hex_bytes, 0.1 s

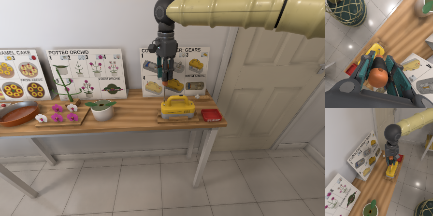R 12 264 587, -1 100 0, -48 0 88, 30. Camera 514, 0 61 79, 100 0 0

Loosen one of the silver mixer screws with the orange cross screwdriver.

7FF80580881180BAA3CFB
